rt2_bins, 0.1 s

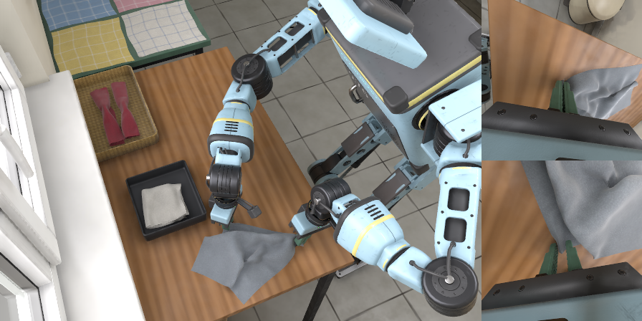R 559 89 13, 1 4 -100, 68 74 4, 17. L 404 221 31, 25 -1 -97, 96 9 25, 2. Base. Camera 751 629 1148, -22 -52 -83, -92 39 0

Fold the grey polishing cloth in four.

0 128 128 128 128 128 128 222 128 128 128 128 128 128 254 128 128 128
